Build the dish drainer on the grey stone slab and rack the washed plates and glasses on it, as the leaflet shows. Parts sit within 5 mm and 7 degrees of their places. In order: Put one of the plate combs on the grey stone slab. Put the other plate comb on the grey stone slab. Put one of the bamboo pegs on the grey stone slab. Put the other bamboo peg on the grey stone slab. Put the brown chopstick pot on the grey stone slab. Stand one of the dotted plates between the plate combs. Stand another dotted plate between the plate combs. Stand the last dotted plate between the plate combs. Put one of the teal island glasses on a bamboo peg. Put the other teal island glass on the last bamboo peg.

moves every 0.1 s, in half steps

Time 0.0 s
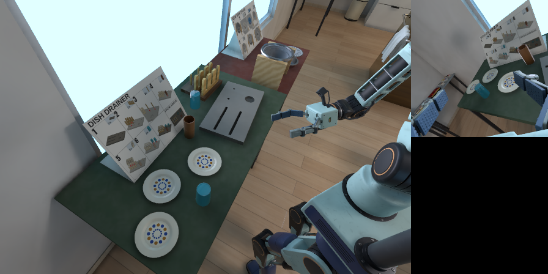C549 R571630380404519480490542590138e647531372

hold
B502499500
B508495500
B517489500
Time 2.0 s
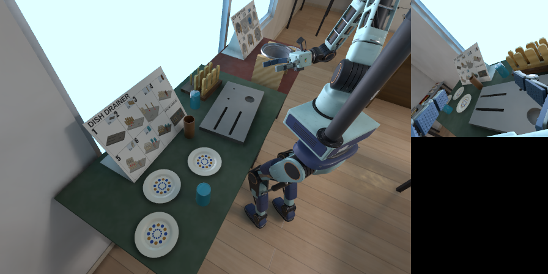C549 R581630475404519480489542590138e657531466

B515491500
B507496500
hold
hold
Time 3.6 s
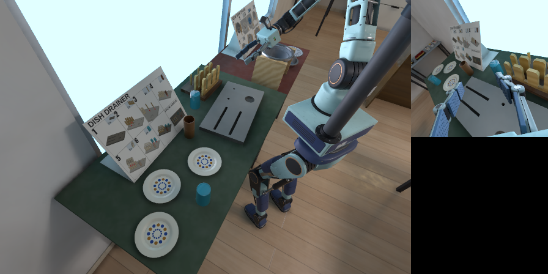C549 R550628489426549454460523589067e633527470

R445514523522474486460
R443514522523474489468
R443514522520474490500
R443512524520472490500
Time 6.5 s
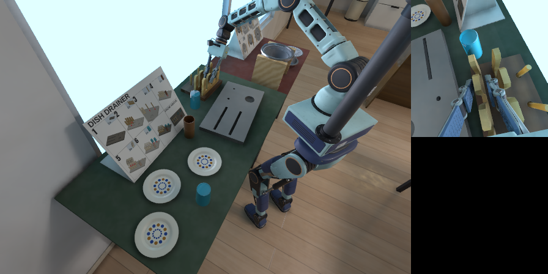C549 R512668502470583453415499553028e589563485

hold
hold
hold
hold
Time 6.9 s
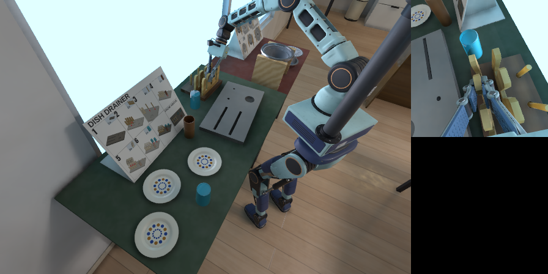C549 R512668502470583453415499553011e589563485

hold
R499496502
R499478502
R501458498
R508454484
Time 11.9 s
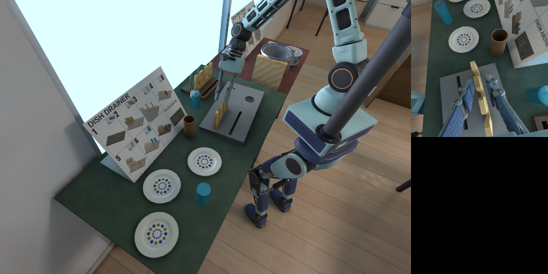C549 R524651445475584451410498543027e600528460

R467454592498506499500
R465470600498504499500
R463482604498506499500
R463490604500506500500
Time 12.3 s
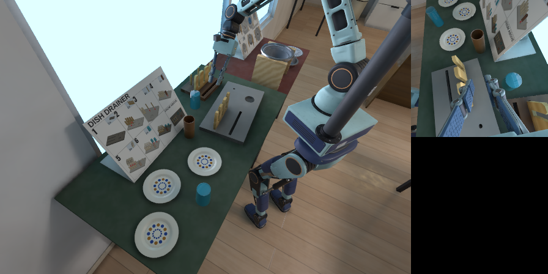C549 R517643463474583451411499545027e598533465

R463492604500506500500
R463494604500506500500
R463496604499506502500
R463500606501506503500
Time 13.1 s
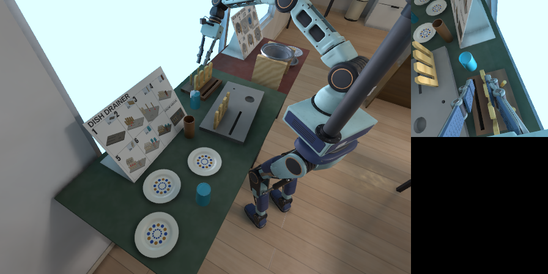C549 R502646507471583452415500552027e585564483

R494526511501502503500
R497508503
R500500500
hold
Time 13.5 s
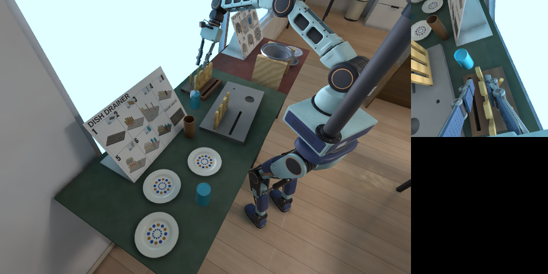C549 R501650509470583453415499553027e584567484

R500504500
R500524500
R501548498
R501560498
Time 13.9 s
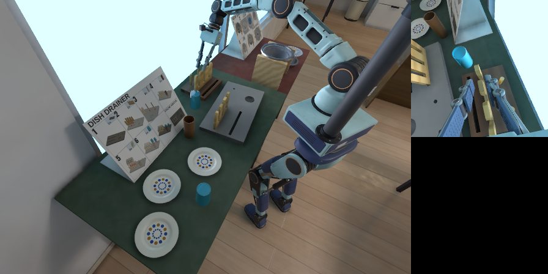C549 R501655509470583453415499553027e584569484

R500560500
R500550500
R498536499
R500524500
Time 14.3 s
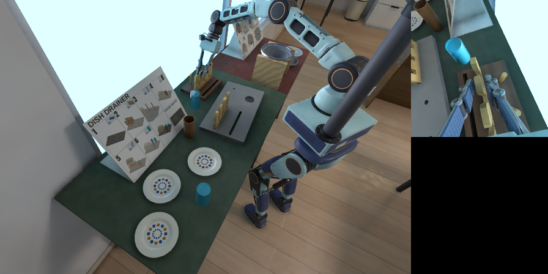C549 R501665509470583453415499553027e583575486

R500518500
hold
hold
R500500500
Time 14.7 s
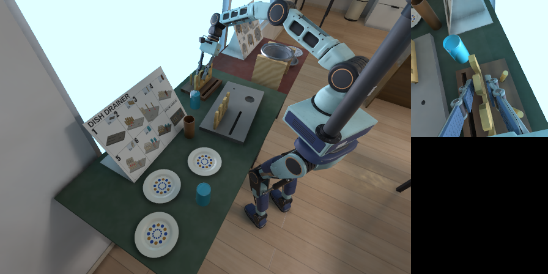C549 R501668508470583453415499553027e582576486

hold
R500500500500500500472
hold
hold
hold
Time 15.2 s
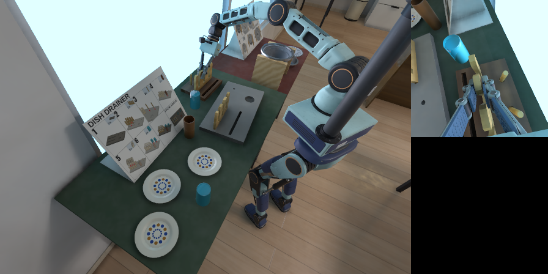C549 R501668508470583453415499553012e582576486

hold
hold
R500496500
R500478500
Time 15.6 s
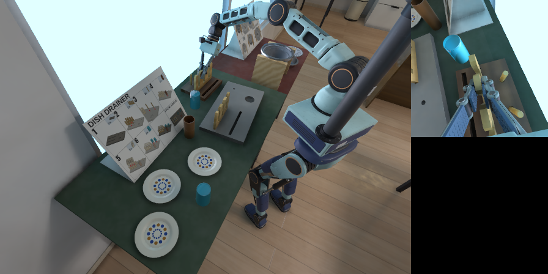C549 R501668508470583453415499553011e582576486

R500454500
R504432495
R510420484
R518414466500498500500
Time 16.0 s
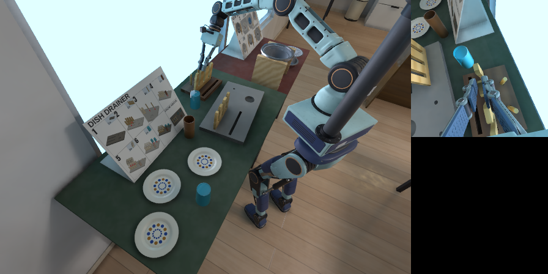C549 R502655507470583453415499553013e585566484

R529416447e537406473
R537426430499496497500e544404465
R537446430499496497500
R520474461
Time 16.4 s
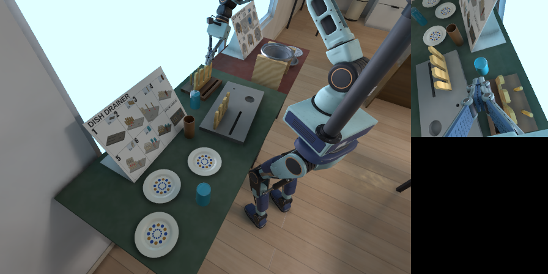C549 R510638492471583453414499551000e594545476

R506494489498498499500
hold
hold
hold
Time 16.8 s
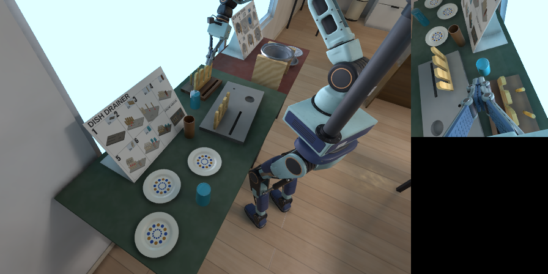C549 R510638492471583452414499551000e594544475

R496478505500500500500
R492460516
R481468536
R468490554500502500527
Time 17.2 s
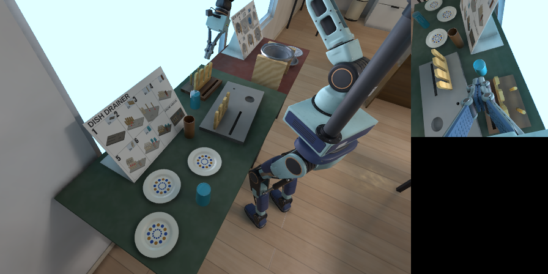C549 R507631498471583453414499551000e593546476

R463522563
R469548557
R481556536
R490550516
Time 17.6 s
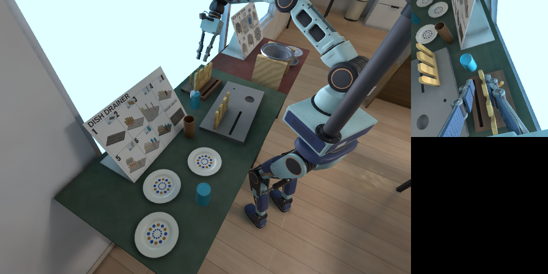C549 R502640508471583452414500551027e585562482

R496528505
hold
hold
hold
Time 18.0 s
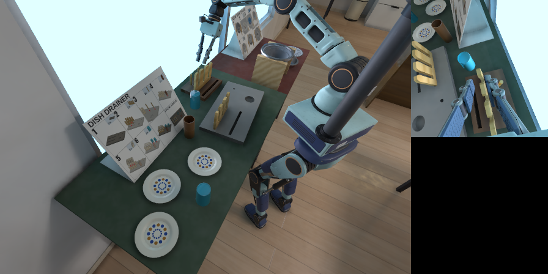C549 R501643508471583453414499552027e585564483

R500520500
R500544500
R500558500
R500560500
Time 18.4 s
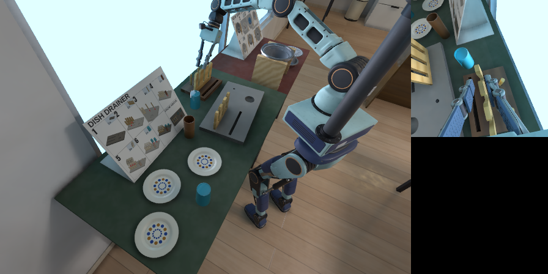C549 R501653508471583453414499552027e584568484

R500558500500502500500
R500550500
R499538502
R500528500
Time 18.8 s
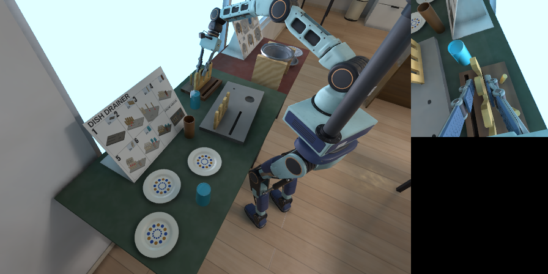C549 R501663508471583453415500552027e583573485

R500520500
R500514500
R500508500
hold
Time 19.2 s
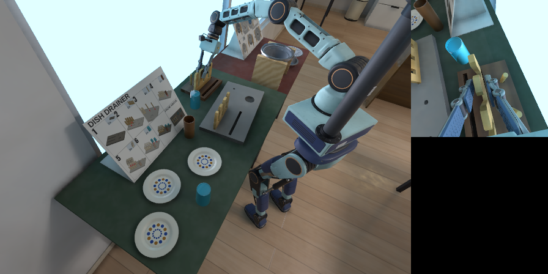C549 R501666508470583453415499552027e583575486

hold
hold
R500500500500500500473
hold
hold
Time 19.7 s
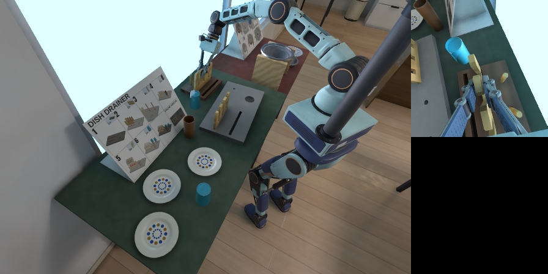C549 R501666508470583453415499552012e583575486

hold
hold
hold
R500488500
R500468500
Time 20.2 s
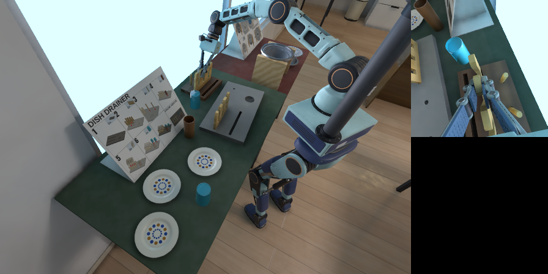C549 R501665508470583453415500552011e583574485

R503442499
R505424491500498500500
R512414477
R524414456501498498500
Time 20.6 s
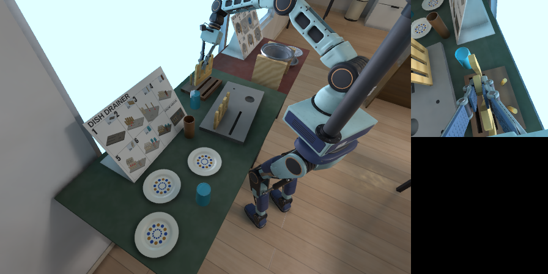C549 R502650506471583453415499552011e586563483

R535418436503496499500
R541432421503496497500
R545448414501496496500
R549458409501496496500
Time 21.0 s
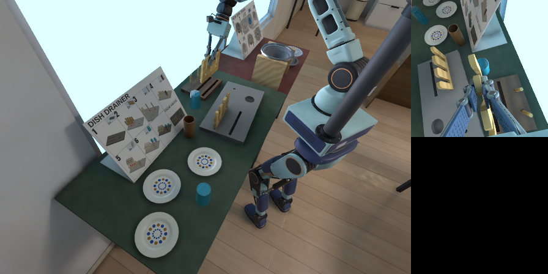C549 R509636492472584454414499551011e595540472

R552466408501494498500
R550472405501494498500
R549478403501496496500
R551482403501496496500
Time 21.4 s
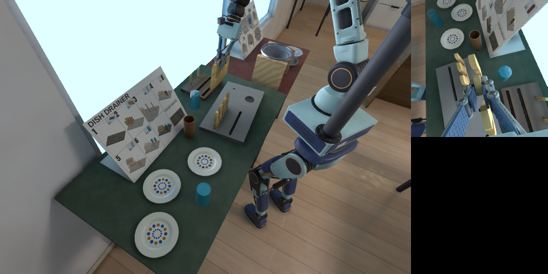C549 R521629472474585455412499548011e604525457

R551490403501494496500
R551502403501494496500
R548516407501496496500
R547532408503496499500
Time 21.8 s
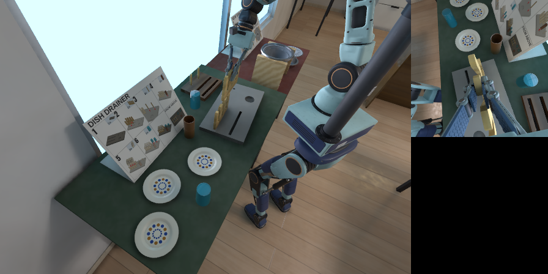C549 R533629448477587456411500545011e612516444

R543554420503496499500
R536574434501496498500e493504508
R525588454501496498500e477518536
R516594472503496499500
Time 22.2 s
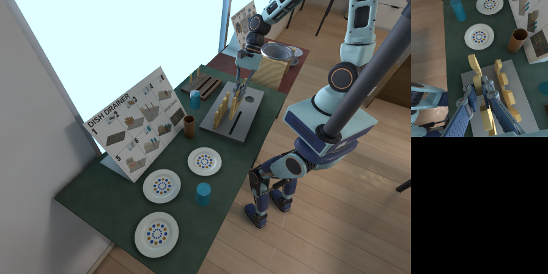C549 R541645433479588457410500543011e611516444

R510584482
R505564493
R503540499
R502516501
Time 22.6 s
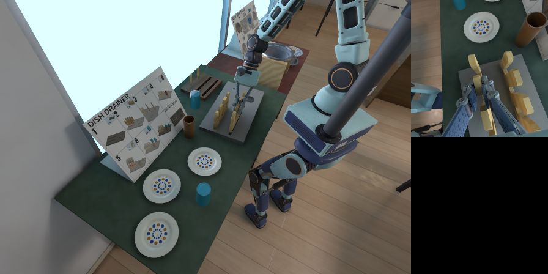C549 R543660431480588457409500542011e603523454

hold
R500498500
hold
R500502500
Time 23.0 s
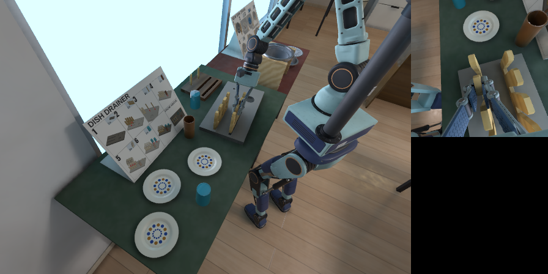C549 R543660431480588457409500542011e603523454

R502508501
R501512503
R501512503
R500510500
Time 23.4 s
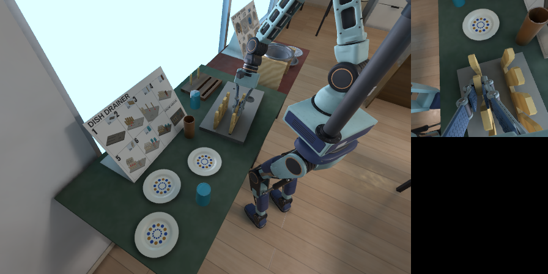C549 R543662431480588457409500542011e602524456

R500510500
R500510500
R500514500
R500516500
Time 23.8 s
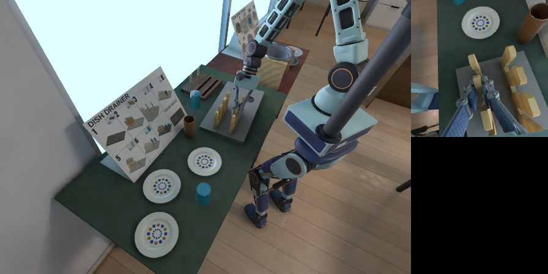C549 R543665431480588457409500542011e601526458

R500514500
R500510500
hold
hold
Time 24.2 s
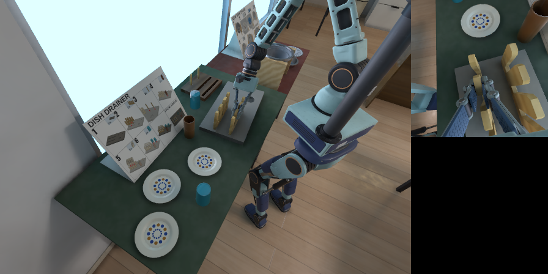C549 R543667431480588457409499542011e600528459

R500504500500500500516
hold
hold
hold
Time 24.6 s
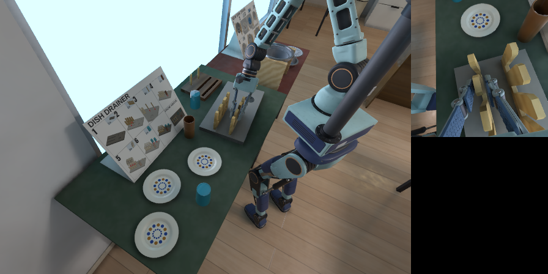C549 R543668431480588457409499542027e599528460

hold
hold
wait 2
R501478503
R502454505
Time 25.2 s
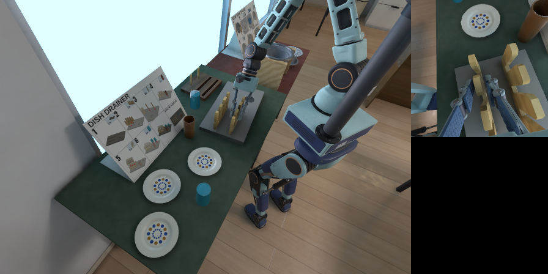C549 R543666431480588457409499542027e601527458

R499438508500504500500
R493432514500508500500
R477436534498516499500
R461444556497522501508
